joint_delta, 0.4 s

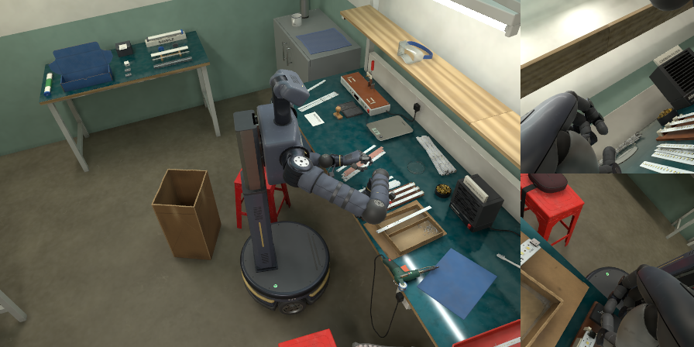R joints 73 40 -101 104 94 -94 -134, 374 -197 771, 9 4 -99, -93 -34 -10, 0, tips 17 39 107, 19 54 108, 7 44 69, -9 41 61, -21 40 55. L joints -15 12 -29 116 -81 -16 82, 475 48 841, 82 -23 -53, -51 14 -85, 8, tips 17 -31 107, 18 -63 108, 7 -44 74, -10 -40 66, -21 -39 59. Torso joints 655. Base. Camera -104 -1379 2293, 1 72 -70, 99 -11 -10

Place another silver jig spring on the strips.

R506503504506505494503500t500502499i500497499m500500500r500500500l500500500 L500500500501500500500501t500501500i500500500m500500500r500500499l500500500 B500500500
